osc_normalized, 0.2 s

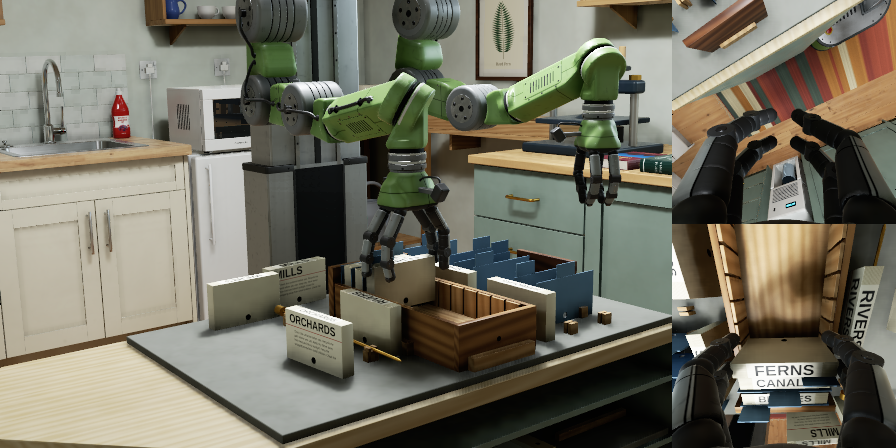R 549 -243 118, 0 0 -100, 1 -100 0, 93, tips 18 -58 149, 18 51 150, -18 68 147, -18 -68 147. L 513 252 164, 0 -1 -100, -88 48 0, 15, tips 18 15 146, 18 -16 146, -18 -16 147, -18 16 147. Base. Camera 1609 -1111 446, -81 56 -19, 57 82 -3

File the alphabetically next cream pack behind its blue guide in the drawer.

[0.002, -0.004, -0.051, 0.000, 0.000, 0.000, -0.58, 0.000, -0.025, 0.000, 0.000, 0.037, -0.001, 0.000, 0.032, -0.004, 0.000, -0.029, -0.006, -0.010, -0.170, -0.019, -0.006, -0.016, -0.488, 0.75, 0.000, 0.000, 0.000, 0.000, 0.000, 0.000, 0.000, 0.000, 0.000, 0.000, 0.000, 0.000, 0.000, 0.000, 0.000]
